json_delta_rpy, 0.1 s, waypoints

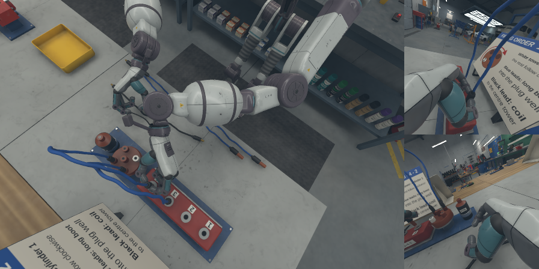R 882 -133 61, 39 70 -59, 87 -49 -1, 13, tips 24 35 133, 26 82 135, 9 54 93. L 1044 117 127, 77 0 -63, 0 -100 0, 6, tips 25 -39 133, 27 -75 135, 9 -56 78. Base. Camera 994 231 719, -31 -16 -94, -64 77 8

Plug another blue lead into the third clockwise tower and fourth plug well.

{"right": {"position": {"x": -0.1, "y": -0.1, "z": 0.0}, "thumb": {"thumb_x": -0.1, "thumb_y": 0.1, "thumb_z": 0.0}, "middle": {"middle_x": 0.0, "middle_y": 0.0, "middle_z": 0.1}}, "left": {"position": {"x": -0.1, "y": 0.1, "z": 0.3}, "grip": 0.00, "thumb": {"thumb_x": 0.9, "thumb_y": -6.1, "thumb_z": -2.1}, "index": {"index_x": 1.0, "index_y": 6.6, "index_z": -3.0}, "middle": {"middle_x": 0.0, "middle_y": 0.2, "middle_z": 0.0}}, "base": {"forward": -0.4, "left": 0.5, "turn_left": 0.0}}
